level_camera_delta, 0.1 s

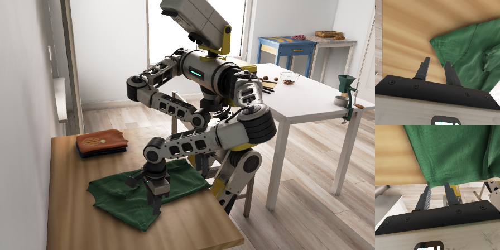R 76 647 1040, 7 100 -6, -48 9 87, 34. L -87 640 808, -6 100 7, -48 -10 87, 38. Base. Camera 710, 1 41 91, 100 -3 0

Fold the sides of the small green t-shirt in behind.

R508507482501500500501 L487510500498500500500
